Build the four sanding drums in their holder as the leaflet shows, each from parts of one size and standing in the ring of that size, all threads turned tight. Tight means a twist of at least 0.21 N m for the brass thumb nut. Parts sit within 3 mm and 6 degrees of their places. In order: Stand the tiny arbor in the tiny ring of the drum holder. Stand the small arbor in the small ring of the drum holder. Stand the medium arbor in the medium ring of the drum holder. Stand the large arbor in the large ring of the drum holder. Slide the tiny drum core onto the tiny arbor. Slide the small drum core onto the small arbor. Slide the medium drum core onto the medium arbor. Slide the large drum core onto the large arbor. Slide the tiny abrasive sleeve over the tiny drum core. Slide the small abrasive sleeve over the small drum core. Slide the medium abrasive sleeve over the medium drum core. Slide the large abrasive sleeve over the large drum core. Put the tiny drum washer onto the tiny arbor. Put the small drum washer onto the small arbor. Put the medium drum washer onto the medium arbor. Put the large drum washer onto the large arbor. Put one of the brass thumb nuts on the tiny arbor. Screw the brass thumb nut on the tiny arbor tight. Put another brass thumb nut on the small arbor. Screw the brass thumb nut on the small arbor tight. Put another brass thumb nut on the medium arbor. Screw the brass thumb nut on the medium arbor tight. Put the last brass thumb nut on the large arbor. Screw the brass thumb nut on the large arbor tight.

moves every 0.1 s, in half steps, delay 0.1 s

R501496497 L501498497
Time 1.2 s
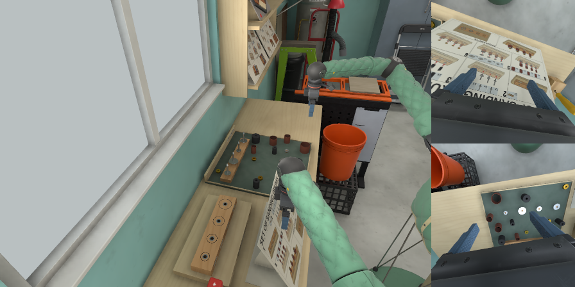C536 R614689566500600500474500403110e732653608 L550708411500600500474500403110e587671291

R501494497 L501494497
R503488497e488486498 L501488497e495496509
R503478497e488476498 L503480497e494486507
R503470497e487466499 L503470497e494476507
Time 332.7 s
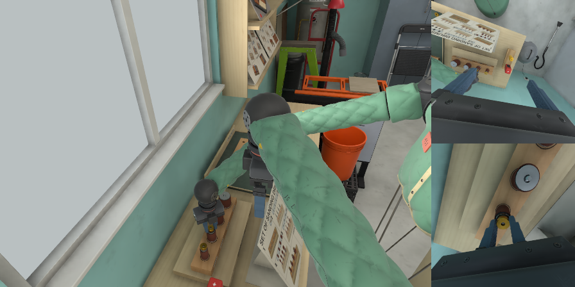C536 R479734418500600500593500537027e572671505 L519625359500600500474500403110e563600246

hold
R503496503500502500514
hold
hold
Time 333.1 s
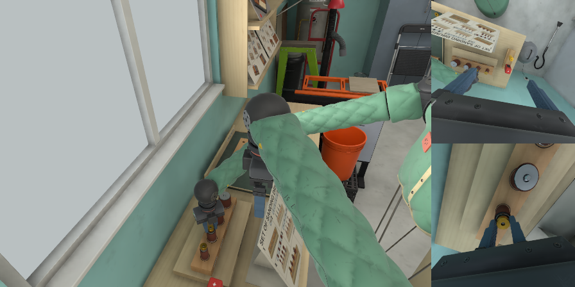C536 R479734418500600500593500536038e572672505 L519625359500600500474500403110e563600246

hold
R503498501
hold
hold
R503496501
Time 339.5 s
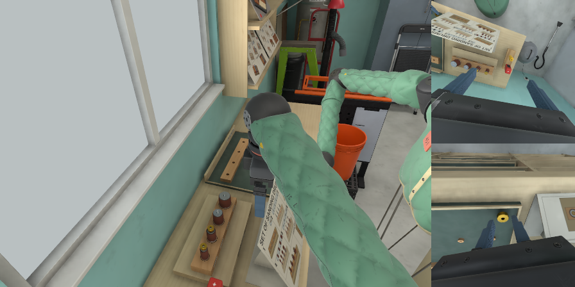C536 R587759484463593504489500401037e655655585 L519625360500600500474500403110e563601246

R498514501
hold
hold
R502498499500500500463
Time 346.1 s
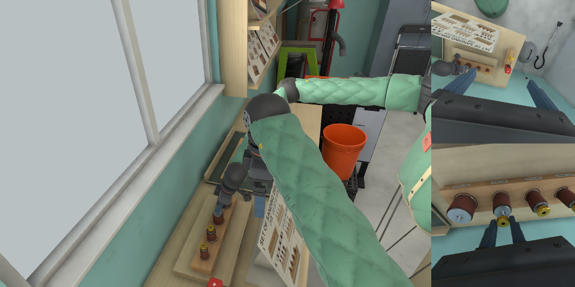C536 R486729440463593507483500402027e578642535 L519625359500600500474500403110e563600246

R503508503
R503508501
R503506501
R503504501
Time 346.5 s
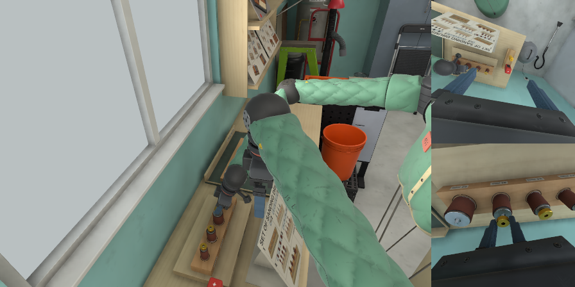C536 R486731440463593507483500402027e578643535 L519625359500600500474500403110e563600246

hold
R503500503
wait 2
R503500503499502498510
hold
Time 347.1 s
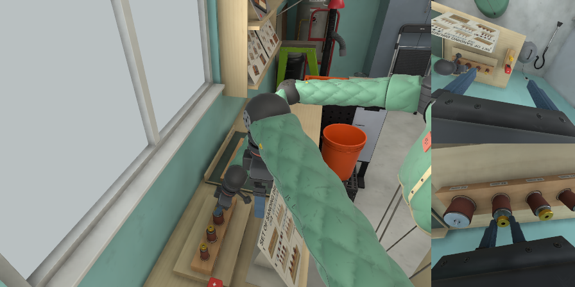C536 R486732440463593507483500402027e578644535 L519625359500600500474500403110e563600246

R503500501500500500500
R503500501
R502498499499482494500
R504498498501452482500e490478491
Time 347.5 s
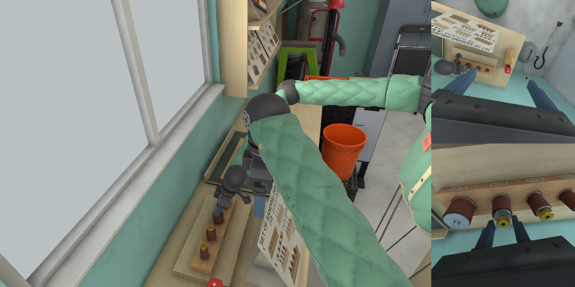C536 R486732440463593506482500402037e578644535 L519625359500600500474500403110e563600246

R504498498502430475500e482466484
R504496498503422472500e471458469
R506498499507422471500e462446453
R503496503514418472500e460458443
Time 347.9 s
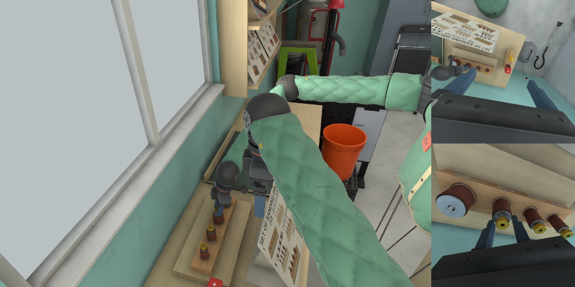C536 R486733440479598495527501404037e576636533 L519625359500600500474500403110e563600245

R503496503514432481500e465484445
R505496502509464490500
R503494503503490497500
hold
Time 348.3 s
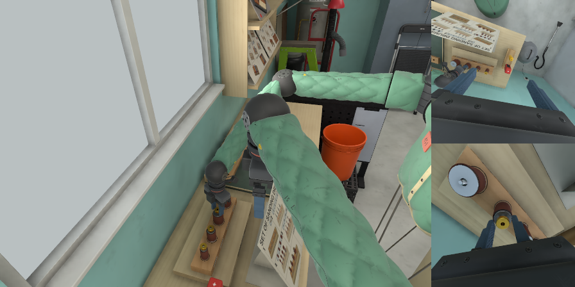C536 R486733440496600498568501427037e571628526 L519625359500600500474500403110e563600246

hold
R502496504502514499500
R501496502505526496463
R502496499505518496500
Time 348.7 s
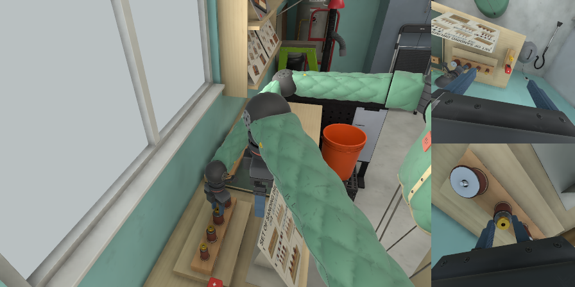C536 R487733440497600498565500424037e570628525 L519625360500600500474500403110e563600246

hold
hold
hold
hold
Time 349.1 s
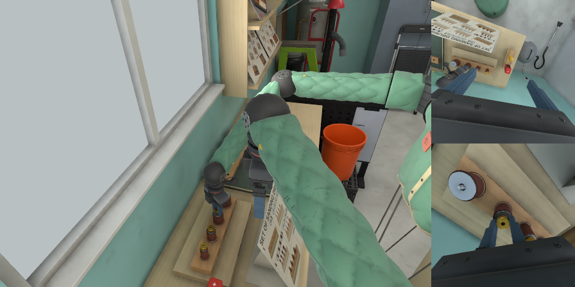C536 R486733440499600500559501419027e569628524 L519625359500600500474500403110e563600245

hold
hold
hold
R503496503500546500500
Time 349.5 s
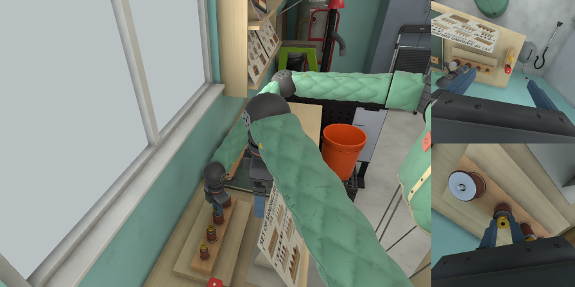C536 R486733440499600500559500419026e569628524 L519625359500600500474500403110e563600246

R503496503500590500500
R503498503500606500500
R503498503500606500500e489508481
R503496503500608500500
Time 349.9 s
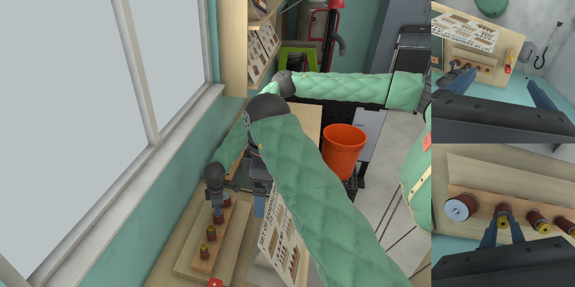C536 R486733440499600500499500400026e570628524 L519625359500600500474500403110e563600246

R503496501500604500500
R503498501500608500500
R503496501500608500500
R503496503500606500500e489508481
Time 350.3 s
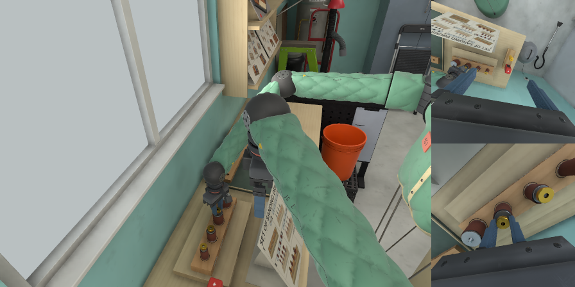C536 R486733440500600500427500432026e569628524 L519625359500600500474500403110e563600246

R503496501500606500500
R503496501500606500500
R503496501500604500500
R503496501500606500500
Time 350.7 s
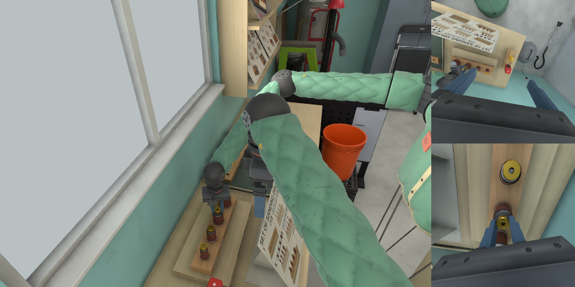C536 R487733440501600500400501504026e569627523 L519625359500600500474500403110e563600246

R503496501500608500500e489506481
R503496501500608500500
R503498501500608500500
R503498501500606500500
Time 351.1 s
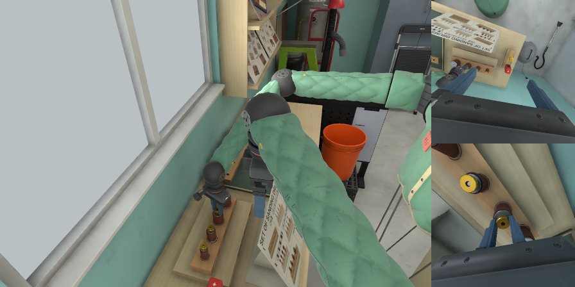C536 R487733440501600500435501576026e569627523 L519625359500600500474500403110e563600246

R503498501500606500500
R503498501500608500500
R501498502500606500500e490510482
R501498502500604500500
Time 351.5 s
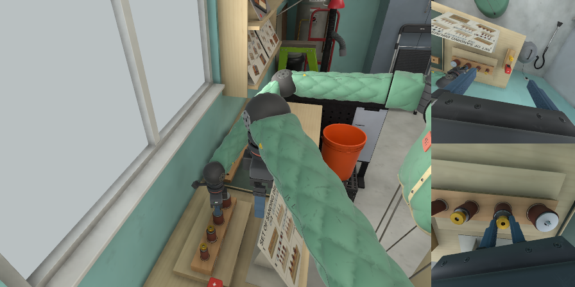C536 R487733440501600500510500599026e569627523 L519625359500600500474500403110e563600246

R501498502500604500500
R501498502500604500500
R501498502500608500500e494506485
R502498504500608500500
